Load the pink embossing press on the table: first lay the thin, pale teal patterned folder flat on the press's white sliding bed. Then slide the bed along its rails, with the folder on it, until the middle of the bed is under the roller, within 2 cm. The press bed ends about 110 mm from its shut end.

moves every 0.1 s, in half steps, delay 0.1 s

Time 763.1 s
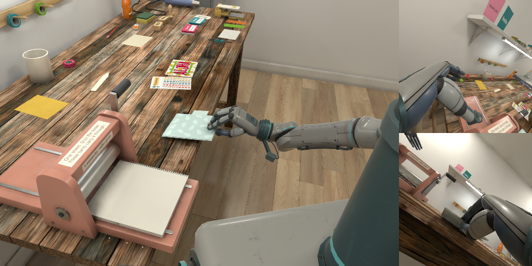C538 R513641440414548519453412510000t516542620i519555621m505555622r488553619l473554607e602595372 L405573337528544585594505466093t515510622i521397619m504395623r487394619l472398598e437624240

R487422481503500511500t503525486i501482493m500492496
R486422467504500509500e540470490
R487432445506500506500e555470480
R490442423506500501500e562472475
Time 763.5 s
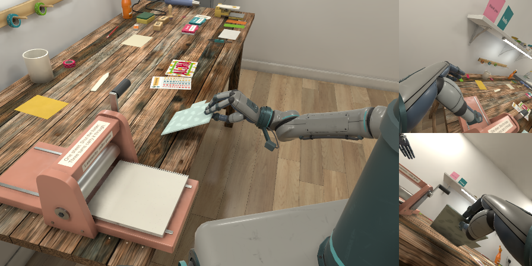C538 R509624435411541521460409508000t518542620i525555621m505554622r488553619l473554607e609587371 L405573337529544585594505466093t515510622i521397619m504395623r487394619l472398598e437624240

R488452411508498498500t500525487i494484493e560476472
R486460407507498495500e553482470 Le504498497
R482474402504498493500
R478486400502498492500r501495498l501503500
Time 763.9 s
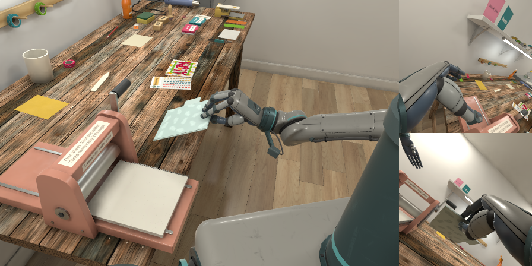C538 R506615415412542523457410503000t518541621i528553621m505554622r488554619l473554607e622582365 L405573337528544585594505466093t515510622i521397619m504395623r487394619l472398598e437623240

R474492400501500494500
R472496399499500493500l500503501
R473500397500500491500i492484493l499503501
R475498398502498492500e513524489
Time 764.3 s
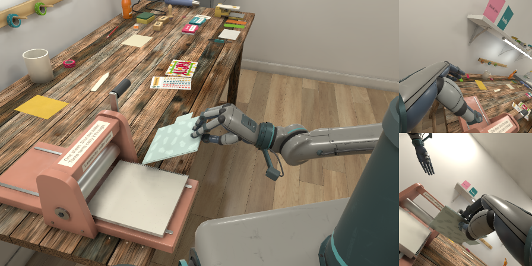C538 R500613393415548523452413503000t518541621i527553621m505554622r488554619l473558607e628583360 L405573337528544585594505466093t515510622i521397619m504395623r487394619l472398598e437623240

R474498400501498494500l500498500
R475500406499500493500
R478502421t502523488i499480492r500498499l500497500
R481506436
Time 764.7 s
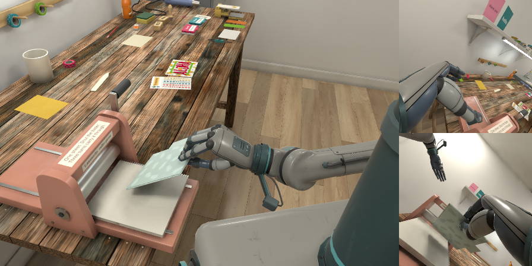C538 R494613372418552523447415503000t516543620i520556621m505554622r488551618l473557607e630587359 L406573337528544585594505466093t515510622i521397619m504395623r487394619l472398598e437624240

R486506455501498498500
R493504475
R497502489500500500500
hold
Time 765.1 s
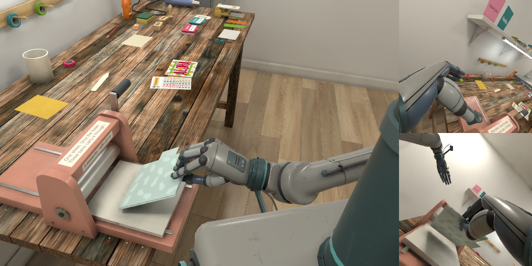C538 R492614364419553523446416502000t517542621i523554621m505554622r488553618l473556607e626586361 L405573337528544585594505466093t515510622i521397619m504395623r487394619l472398598e437624240

hold
R506508494495504502500
R512518491492508502500t500520490i496486494m500495498r500498499l500499500
R515530490492508502500t500517492i497487495m500496498
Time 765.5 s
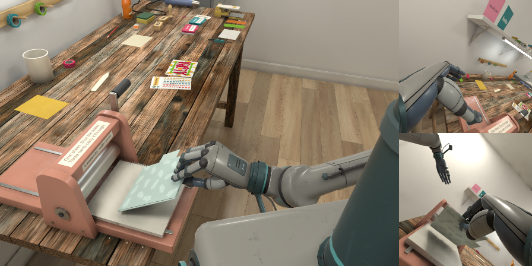C538 R492616363419553523447416506000t516542621i523554621m505554622r488553618l473556607e626587361 L405573337528544585594505466093t515510622i521397619m504395623r487394619l472398598e437624240

R518542492494506503500t500514494i499489496
R520550493t500512495i500488496m500497499r500499500
R520552493t500511495r500499500
R516550495i499490496e510528487
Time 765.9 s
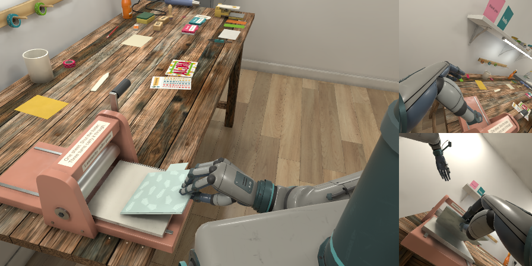C538 R496625361419553525448415510000t515541621i521554621m504554622r488553618l473555607e628592359 L405573337528544585594505466093t515510622i521397619m504395623r487394619l472398598e437624240

R514548496t501512495i500492497m500498499
R508542498i500493498
R504536500498500499500t501512495
R503528499
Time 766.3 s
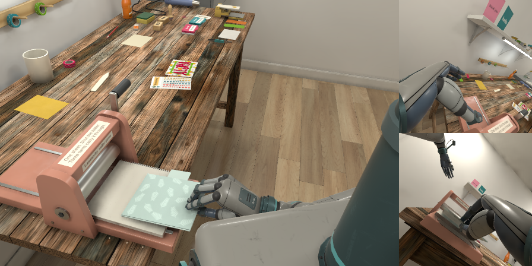C538 R499635360418553524448415511000t515539622i521554621m504554622r488552618l473555607e629597357 L406573337528544585594505466093t515510622i521397619m504395623r487394619l472398598e437624240

R500518500
R500508500i500494498m500499500r500501500
hold
hold
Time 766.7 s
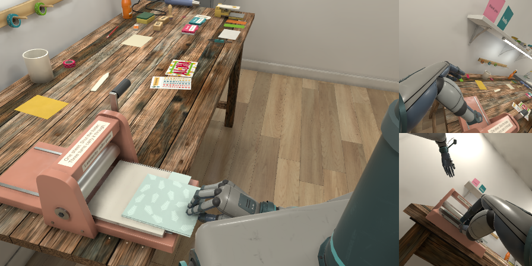C538 R499638360418553524448415511001t515538622i521554621m504555622r488553618l473555607e628599358 L405573337528544585594505466093t515510622i521397619m504395623r487394619l472398598e437624240

Rt501510496i499495498
R500502500t500503499i500498500m500499500
Rt500499500i500501500m500501500r500501500l500501500
Rt500497500i500503501m500504500r500503500l500503500
Rt500496499i500505501m500506500r500505500l500506501
Rt500492499i500511502m500509500r500508500l500508500
Rt500495500i500511502m500507501r500509501l500507500
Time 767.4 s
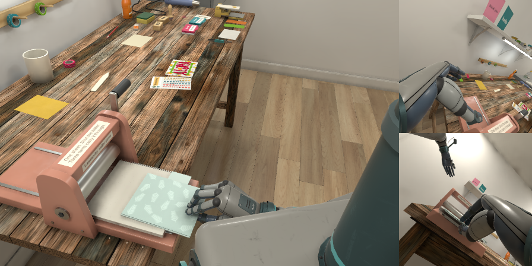C538 R499639360419553524448415511008t515534622i521557622m504558622r488556618l473558608e629599358 L406573337528544585594505466093t515510622i521397619m504395623r487394619l472398598e437624240

Ri500506501l500505500
R500500500i500501500l499504500
R500502500t500501500i500498500l499504500
R503502499l499504500
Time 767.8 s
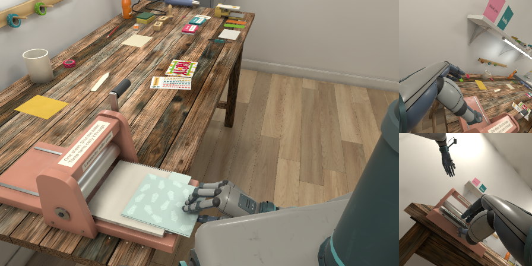C538 R499639360419553524448415511021t515529622i521566623m504565623r488565619l473566608e628599358 L405573337528544585594505466093t515510622i521397619m504395623r487394619l472398598e437624240

R511502497l499503500
R522502494
R535500490
R541492489
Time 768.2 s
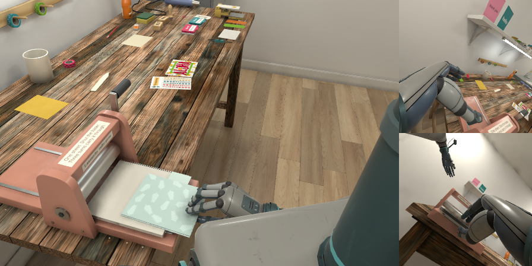C538 R502639359419553524448415511020t515530622i521565623m504565623r488565619l472570608e631598356 L405573337528544585594505466093t515510622i521397619m504395623r487394619l472398598e437624240

R530474492495498502500
R514458496489498503500
R503458499487498502500
R499468502490498501500
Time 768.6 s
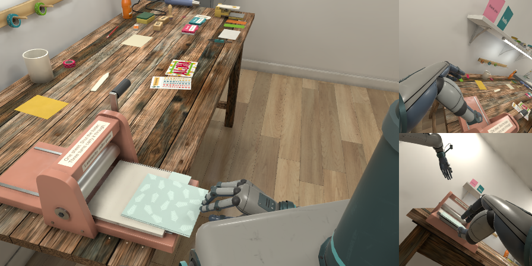C538 R508634357418553522449415514020t515530622i521565623m504565623r488565619l472570608e638594350 L406573337528544585594505466093t515510622i521397619m504395623r487394619l472398598e437624240

R499482502
hold
hold
hold
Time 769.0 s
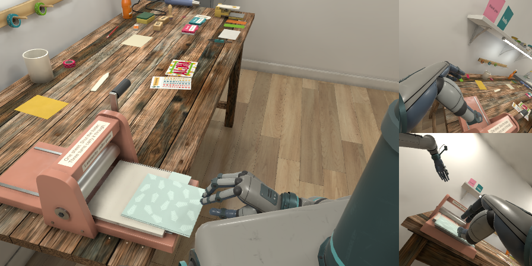C538 R508629357417553518449416518020t515530622i521565623m504565623r488565619l472570608e639592348 L406573337528544585594505466093t515510622i521397619m504395623r487394619l472398598e437624240

R490500501497502501500t500505500i500494499m500495500r500495500l501500500
R479500500494504503500e483514518
R465500501487506502500t500505500i500495499m500495500r500495500
R453502501483508502500t500504500i500495499m500495500r500495500
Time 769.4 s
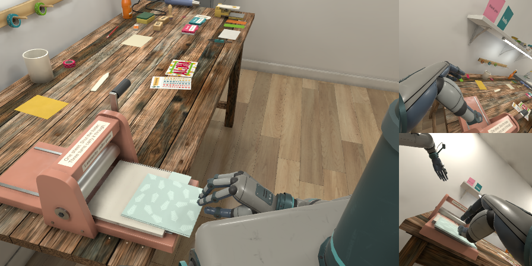C538 R505629358417553518451416522011t515534622i521560622m504561623r488561619l473570608e637593351 L406573337528544585594505466093t515510622i521397619m504395623r487394619l472398598e437624240

R449502501482510504500t500504500m500495500r500495500
R446502502481512505500t500504500i500497499m500495500r500495500l500505500
R446500502481512505500t500504500i500496499m500495500r500495500
R447502500482512504500t500504500m500496500
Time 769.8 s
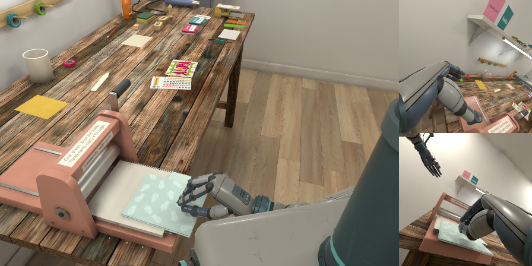C538 R493630358417553517456418537001t515539622i521555621m504554623r488555619l473573608e625598360 L406573337528544585594505466093t515510622i521397619m504395623r487394619l472398598e437624240

R456506501485510503500t500504500i500499500e446526522
R465512501487508502500t500502499e458526513
R479512500493506501500t501507497i500497499m500498499e474520506
R494512499497502501500t501513494i500494498m500496498e490512501
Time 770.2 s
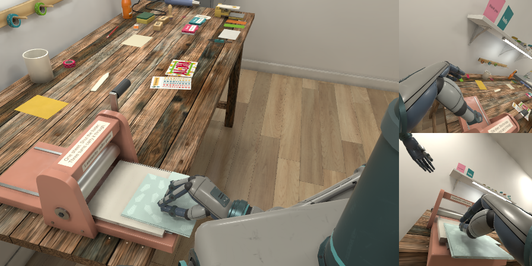C538 R484632359417553517460422549000t515542622i521554621m504551623r488552619l472575608e613603366 L405573337528544585594505466093t515510622i521397619m504395623r487394619l472398598e437623240

R498508499t501511495
Rt500502499i500498499m500499499
hold
hold
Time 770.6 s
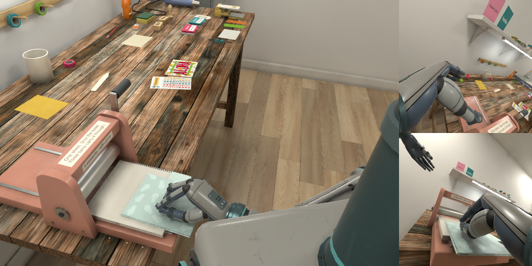C538 R484633358417553517461422549000t515543621i521553621m504550622r488552619l472575608e612605367 L405573337528544585594505466093t515510622i521397619m504395623r487394619l472398598e437624240

Rt501503499m500499500
R502504501
R502510501t500501501i500506502m500501501l500496500
R500512500
R498512499l500495500
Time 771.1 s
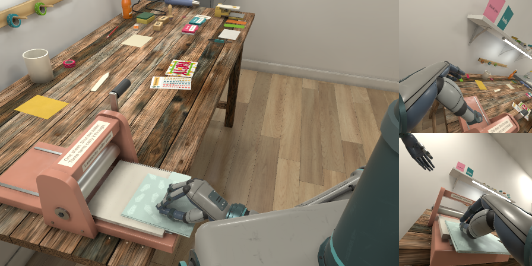C538 R484634359417553517461422549000t515543621i521555621m504551623r488552619l472574608e612605366 L405573337528544585594505466093t515510622i521397619m504395623r487394619l472398598e437624240

R500510500i500497499l500494500
R500510500l500494500
R500514500l500495500
R499498502i500502501l500495500
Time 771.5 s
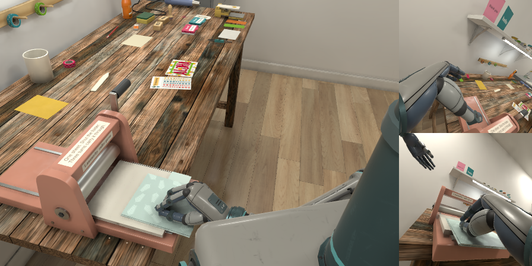C538 R484636358417553517461422549000t516545622i521557621m504552623r488553620l472566608e611606366 L406573336528544585594505466093t515510622i521397619m504395623r487394619l472398598e437624240

R499496502l500496500
Ri499504501l500495500
Rt500504498i499502500m501498499l500492499
hold
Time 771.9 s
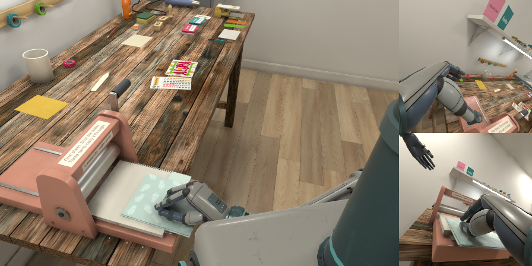C538 R484635358417553517461422549000t515545622i521560622m504552623r488552620l472561608e611606366 L405573337528544585594505466093t515510622i521397619m504395623r487394619l472398598e437624240

Rm500498499
R499502502t500506498i500498500m500497499r500498499
R497506501t500502499i500499500m500498499r500499500
R492508502r500499500
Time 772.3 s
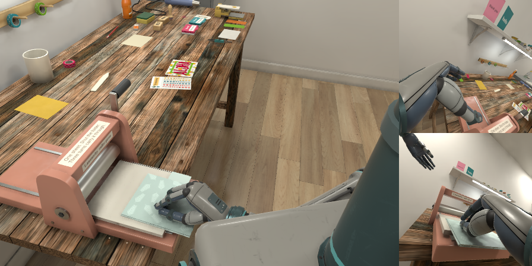C538 R484636359417553517461422549000t516547621i521560622m504551623r488552620l472554607e611606366 L405573337528544585594505466093t515510622i521397619m504395623r487394619l472398598e437624240

R481506505
R468504507
R458504509
R453502510
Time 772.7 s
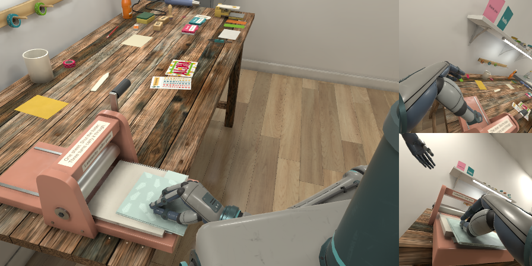C538 R480636359417553517461422549000t516547621i521560622m504551623r487554620l472554607e607606368 L406573336528544585594505466093t515510622i521397619m504395623r487394619l472398598e437624240

R452502512
R455502511t500505498i500498500m500498499r500497499
R463502509e466508504
R474496506e478506502
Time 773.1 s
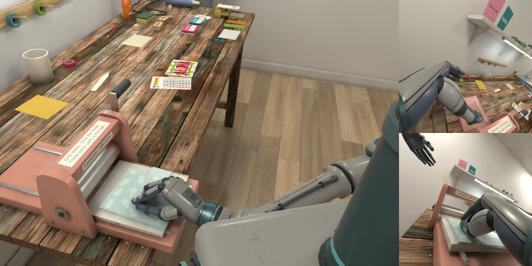C538 R470636362417553517461422549000t516547621i521560622m504551623r487554620l472554607e598607370 L406573336528544585594505466093t515510622i521397619m504395623r487394619l472398598e437624240

R487482502i500499500
R496474500
R498482499t500505498
R500494500t499501500i500501500m500499499
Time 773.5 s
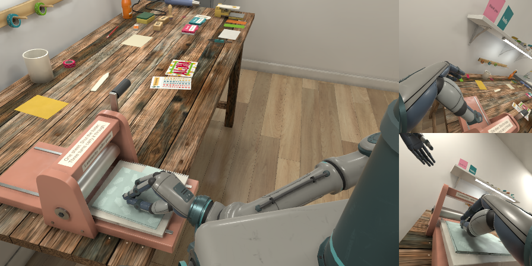C538 R467633363417553517460423549000t516548620i521560622m504551623r487551620l472554607e595606371 L405573337528544585594505466093t515510622i521397619m504395623r487394619l472398598e437624240

hold
hold
R518496501504498497500t499500500m500499500r500501500l501499500
R541492500508494493500t499494500i500502500m500505500r500506500l500505501
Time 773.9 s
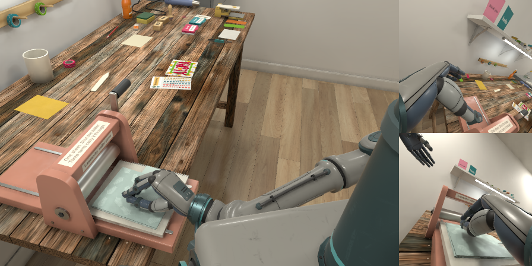C538 R467632363417553517460422549000t516547621i521561622m504551623r487551620l472554607e595605371 L405573337528544585594505466093t515510622i521397619m504395623r487394619l472398598e437624240

R570490503517490491500t499486501i500504500m500509500r500509500l499508501
R592494504521486487500t499484501m500512500r500511500l500510501e606458475
R603498505524484486500i500503500m500509500r500507500l501505500e619462457
R597504504524482486500r500505500l501506500
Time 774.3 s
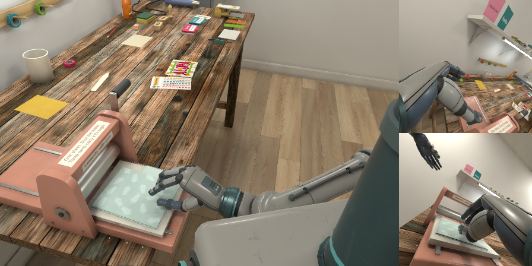C538 R484630363420558517450421535015t515534622i521564622m504562623r487562620l472563608e611598369 L405573337529544585594505466093t515510622i521397619m504395623r487394619l472398598e437624240

R567518503521484487500r500503500
R532530504518488489500
R502530505511490492500
R482524508506494494500
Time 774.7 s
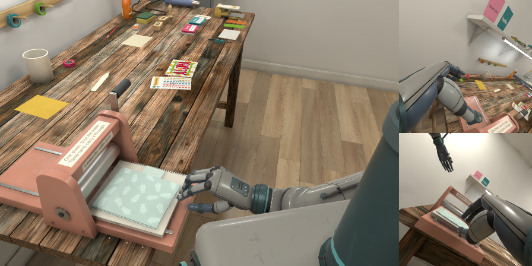C538 R496634364424562518441421517020t515531622i521565623m504565623r487566620l473567608e627593360 L406573336528544585594505466093t515510622i521397619m504395623r487394619l472398598e437624240

R469512510
R462502511
R462498511
R462498511
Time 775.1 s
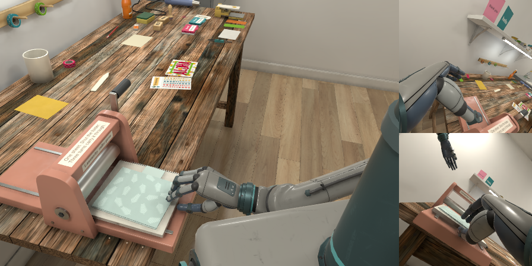C538 R489637366424563518439422515020t515530622i521565623m504565623r487566620l473567608e621594364 L406573337528544585594505466093t515510622i521397619m504395623r487394619l472398598e437624240

R458500513
R453502515e455510518
R453502515t500504500
R456502512t500504500
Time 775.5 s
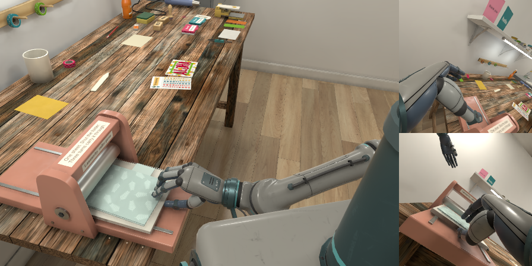C538 R482636368425563518438423515022t515528622i521565623m504565623r487566620l473567608e613594369 L406573336528544585594505466093t515510622i521397619m504395623r487394619l472398598e437624240

R455502514t500505500
R442506518t501509500
R433510522t501513499
R430512523t501517499
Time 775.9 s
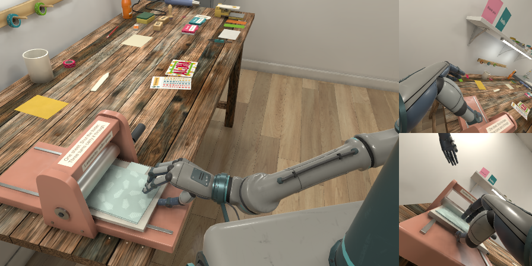C538 R477635370426564517437424515031t515519622i521565623m504565623r487566620l473567608e606592371 L407572336528544585594506466093t515510622i521397619m504395623r487394619l472398598e437624240

R433514522t501519499 L487508507
R435514521t501522498
R436514519t501524498
R442512518t501525497
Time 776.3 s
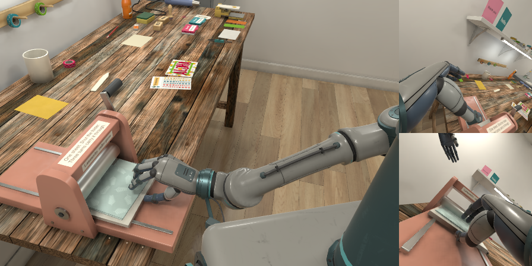C538 R469635372426565517437424515029t515521623i521565623m504565623r487566620l473567608e598591374 L407572336528544585594506466093t515510622i521397619m504395623r487394619l472398598e437624240

R451510514t500524496e468532500 L489506503
R464506512t501522495
R472504509t501522495
Rt501522494
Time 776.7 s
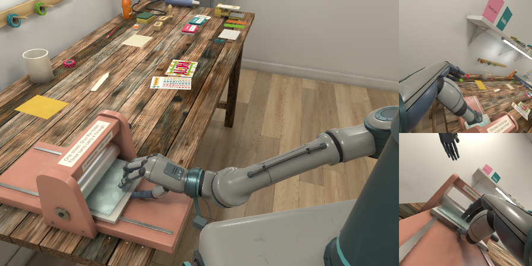C538 R464636374426565517437424515024t515527623i521565623m504565623r487566620l473567608e593593374 L407572336528544585594505466093t515510622i521397619m504395623r487394619l472398598e437624240

Rt501523494
Rt501524493
hold
Rt501524492
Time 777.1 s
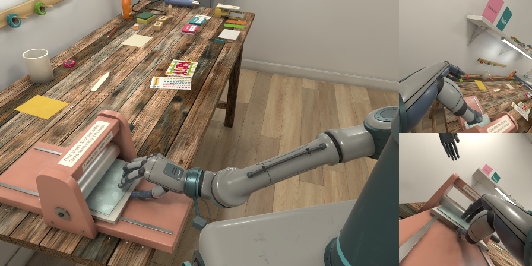C538 R464636374426565517437424515023t515527623i521565623m504565623r487566620l473567608e593593374 L407572336528544585594505466093t515510622i521397619m504395623r487394619l472398598e437624240

R483500506t501516494i500508500m500508500r500508500l500508500
R494492503t500501498i500520500m500520500r500520500l499518498
R511480497t500488501i500529499m500527501r501525501l500522495
R541464489t499473501i500527497m501524501r500531500l499525491
R565452482t500470500i500518496m500520499r500521499
